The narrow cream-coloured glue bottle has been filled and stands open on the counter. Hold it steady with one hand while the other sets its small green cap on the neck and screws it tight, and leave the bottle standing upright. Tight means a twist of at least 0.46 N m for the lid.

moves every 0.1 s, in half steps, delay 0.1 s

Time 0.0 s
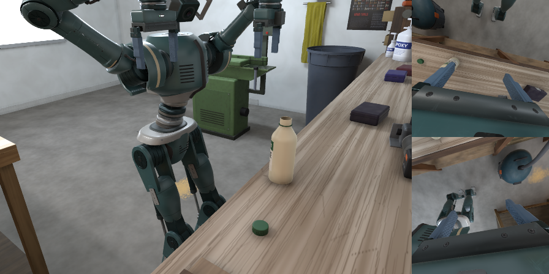C524 R468535442499600500442500419110e397499452 L548537483499600501558500581110e556494556

hold
R500502496502502498500 L500502498498498502500
R501504488503504496500 L500506496497494504500
R499506472509508489500 L497514492493488511500
R499508458512512484460 L496524486490480517500
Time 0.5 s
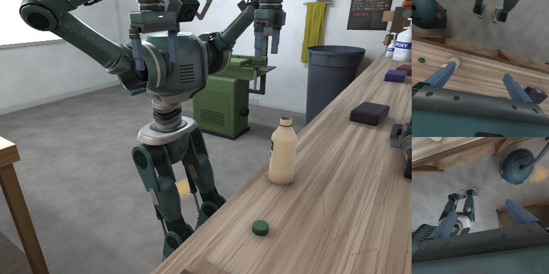C524 R468536441502600502440502420110e397501452 L548538482497600499556503583110e556495556

R498512448516516480460 L496528482487476522500
R499514444515518478461 L498530482487476524500
R501518443517518478500e485552476 L498530482485474524500
R503522441518518480500 L496530482485474524500
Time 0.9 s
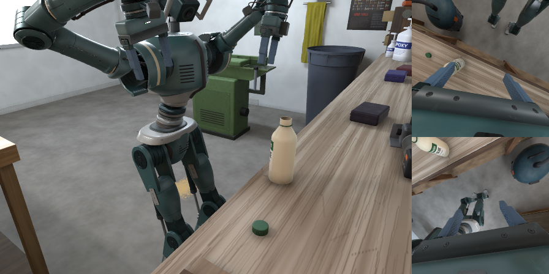C524 R468539430518598512433521429079e393512445 L547544479482598488539518590110e562499559

R503530439520518481500 L498530482485474524500
R506536437520516481500 L498528480485474524500e525522523
R509544439520516483500 L498528480485474524500e523520523
R513550442520516485500 L498528480485474524500
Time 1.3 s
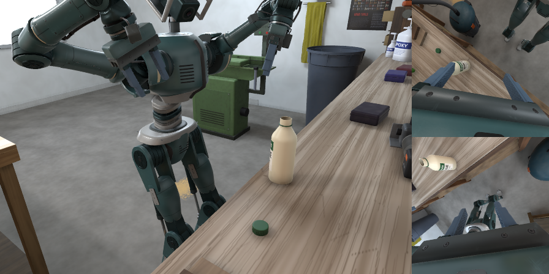C524 R469546417534591523430541442062e391523440 L546551475470591472516533593110e568504564

R517556444521514487500 L500528482485472526500
R522562447519514488500 L500528480485474526500
R527564452517512490500 L500528480485474524500
R529566458517510494500 L500528482487474524500
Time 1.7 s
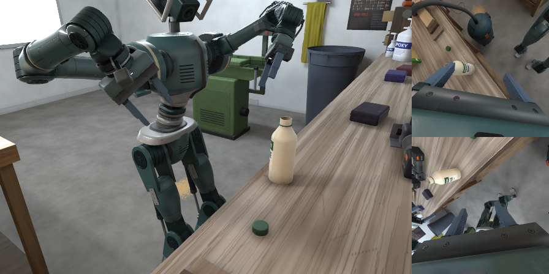C524 R473558405545583532429555457062e393532435 L546557470461581456491544589110e574510569

R534570464518508496500 L502526482485474524500
R536570467514508498500 L502528480485474524500
R539570471512506501500 L502528482485474524500
R541570475512504503500 L502526482485474524500
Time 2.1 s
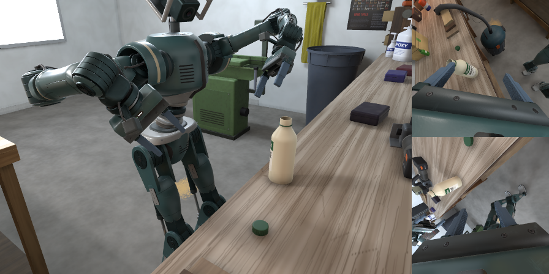C524 R480573398549578539428562468062e400545428 L546563466458568440466549580110e578516573

R548566480511504505500 L504526481485474524500
R550560482505502507500 L504528481487474524500
R550554484499500510500 L504526483487474524500
R552546482493498513500 L504526483485474524500
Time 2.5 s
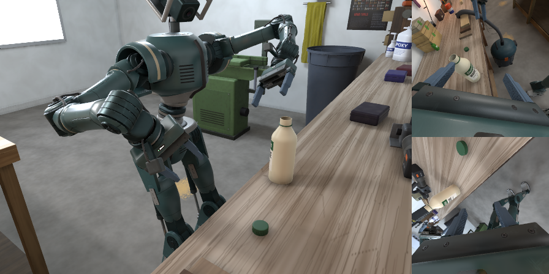C524 R490586393546577544425560473062e413562422 L547569462460554426442549566110e581522575

R552534480488498516500 L504526481485474524500
R554526477482496518500 L506528481485474524500
R553520475478496519500 L506526483485472524500
R553514475476496519500 L506526483485474524486
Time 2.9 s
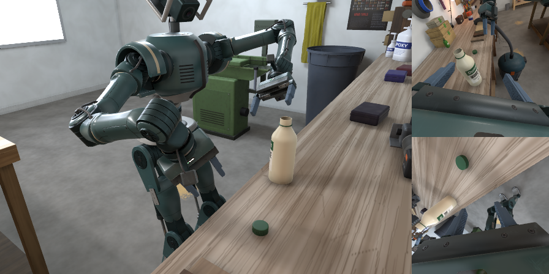C524 R502593389535586537419548465062e428568419 L547574459468538413423543547110e582527575

R553512475474494521500 L504526483485474524500
R555512475474494521500 L506528483487474524500
R553514475476496521500 L508526485487474522500e501528474
R551518476478496519500 L506526485485474524500e501540472
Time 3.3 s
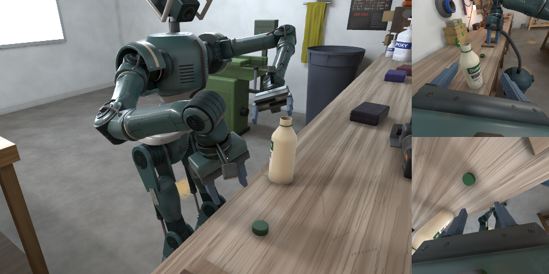C524 R513596383520596521415528455062e445566417 L549580455480524405409532527096e583532571

R549524476480494517500 L506526485485472524500e501548474
R548530478480496517500 L508530485485472524500e501558476
R544534481484496514500 L508526485485474524500e499560478
R540538483485496512500 L508526485485474524500e495562476
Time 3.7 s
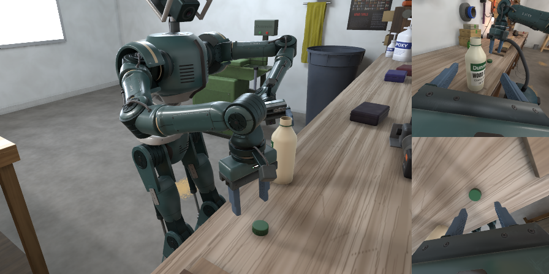C524 R523601378506600508414509450062e460563419 L550586452497512401401517505096e583542565

R533534486489498509500 L508526487486476520500e493556479
R523524489493500507500 L505522491490480515500
R513512494494500503500 L503512494493486511500
R504508498 L502508496495494507500
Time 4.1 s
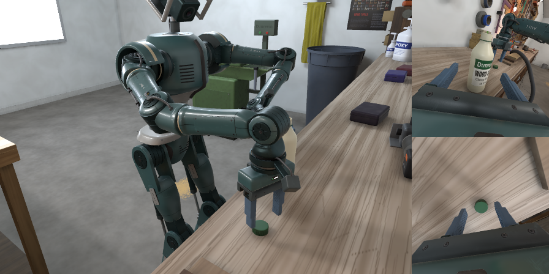C524 R529607375500600501415500448062e471561422 L551591450512504401401503488096e582554560

L502502498498498504500
hold
L500500500500500500500
hold
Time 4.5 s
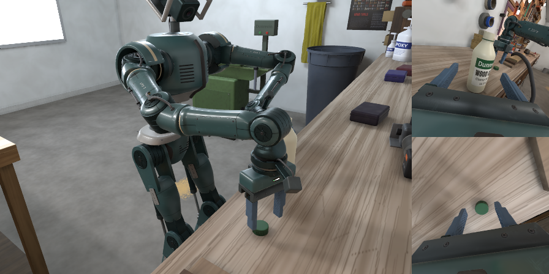C524 R530607375500600500415500448062e472561422 L552591449514503401401500486096e581556560

L500500500
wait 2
L500500498
R500502502 L501496488
R498506504 L499492474
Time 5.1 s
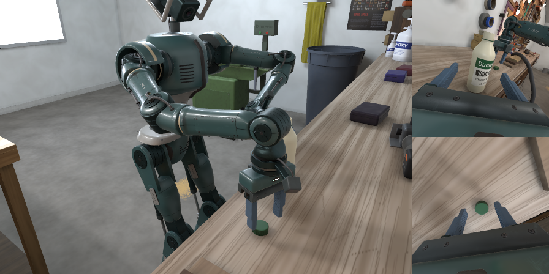C524 R530607375500600500415500448062e472561422 L552591449514503401401500486096e581556560

R495512507 L500488454
R493516509 L502488435e480492452
R493520507 L505488427e475494447
R493524505 L506492429e474496449
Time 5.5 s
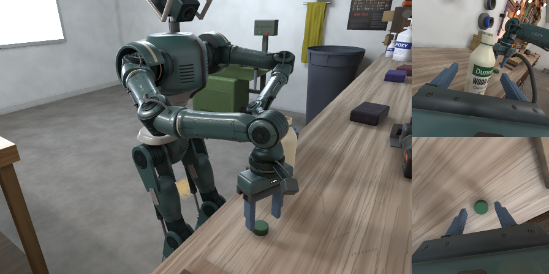C524 R529609376500600500415500448062e469564422 L552589440514503401401500486096e578556553

R497524504 L507496441
R498524504 L506498453
R500518502 L505500471
R500510500 L502500486
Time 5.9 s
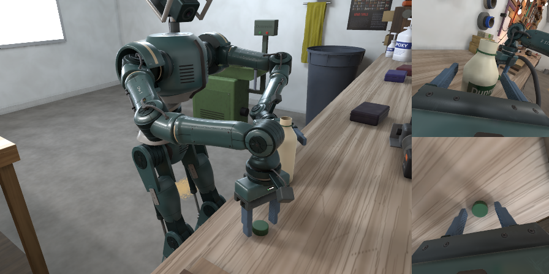C524 R528615377500600500415500448062e468567422 L553588427514503401401500486096e573556544

R500504500
hold
R500500500500500500460 L502500500500500500460
R500500500500500500460 L502500500500500500460
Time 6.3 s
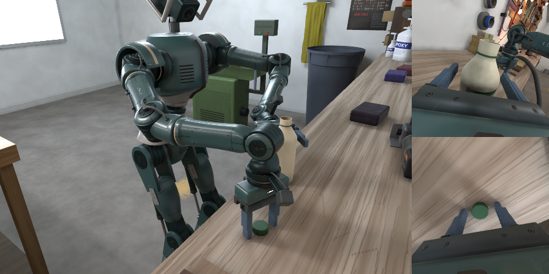C524 R528616377500600500415500448062e468567422 L553588425514503401401500486096e572557542

R500500500500500500460 L500500500500500500460
R500500500500500500460 L500500500500500500460
R500500500500500500460 L500500500500500500460
R500500500500500500465 L500500500500500500460
